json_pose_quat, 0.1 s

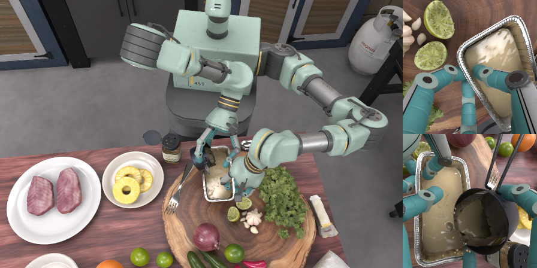R 408 30 151, 74 -19 -64, -26 -97 -2, 76, tips 0 -45 146, 41 23 147, -41 23 147. L 468 104 101, 6 -25 -97, 23 -94 26, 6, tips 0 12 146, 7 -6 146, -9 -8 145. Camera 845 38 1019, -51 -5 -86, -12 99 2
{"right": {"position": [0.408, 0.030, 0.151], "rotation": [0.046, 0.898, -0.123, 0.419], "gripper": 0.076, "thumb": [0.000, -0.045, 0.146], "index": [0.041, 0.023, 0.147], "middle": [-0.041, 0.023, 0.147]}, "left": {"position": [0.468, 0.104, 0.101], "rotation": [0.130, 0.985, 0.116, 0.015], "gripper": 0.006, "thumb": [0.000, 0.012, 0.146], "index": [0.007, -0.006, 0.146], "middle": [-0.009, -0.008, 0.145]}}

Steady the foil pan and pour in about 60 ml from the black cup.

{"right": {"position": [0.409, 0.030, 0.152], "rotation": [0.045, 0.898, -0.129, 0.418], "gripper": 0.061, "index": [0.000, 0.017, 0.134], "middle": [0.002, 0.016, 0.133]}, "left": {"position": [0.467, 0.104, 0.101], "rotation": [0.129, 0.985, 0.117, 0.015], "gripper": 0.000, "thumb": [0.000, 0.007, 0.144], "index": [0.005, -0.002, 0.143], "middle": [-0.007, -0.004, 0.144]}}
